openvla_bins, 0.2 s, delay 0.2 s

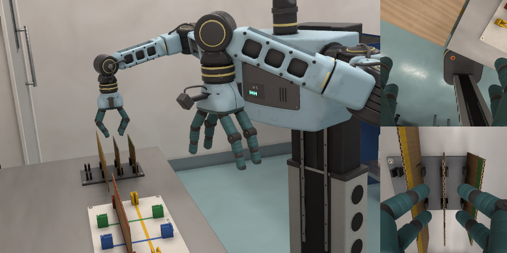R -254 15 1749, 7 96 27, 97 -13 21, 30, tips 19 -23 131, 19 23 131, -19 23 131, -19 -23 131. L 61 47 970, 8 96 27, -62 -17 77, 112, tips 19 66 131, 19 -66 131, -19 -66 131, -19 66 131. Base. Camera 607, -7 -96 -27

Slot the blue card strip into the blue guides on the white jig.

128 128 128 128 128 128 70 128 128 128 128 128 128 128 128 128 128 128 128 128 128 128 128 128 128 255 128 128 128 128 128 128 128 128 128 128 128 128 128 128 128
